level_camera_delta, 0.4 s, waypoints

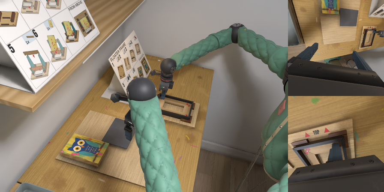R 206 966 1295, 0 100 0, 28 0 96, 0. L 45 674 729, 3 94 34, 50 -31 81, 110. Base. Camera 1008, 6 60 80, 100 -10 0

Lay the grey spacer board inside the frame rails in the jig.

R501512500500500500500 L495536479483484494500 B500500500
